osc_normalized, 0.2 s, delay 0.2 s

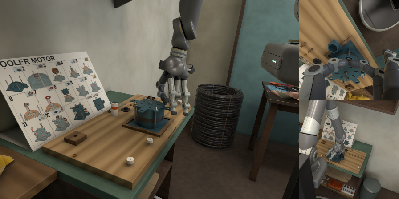R 462 -74 119, 15 12 -98, -71 70 -2, 2, tips 0 -15 159, 30 99 175, 0 11 161, -30 108 170. Camera 305 635 379, 28 -90 -34, -95 -32 6

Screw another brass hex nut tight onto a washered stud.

[0.000, 0.000, 0.000, -0.003, -0.014, 0.052, 1.00, 0.000, -0.037, 0.021, 0.000, 0.000, 0.000, 0.000, 0.061, 0.038, 0.000, 0.000, 0.000]
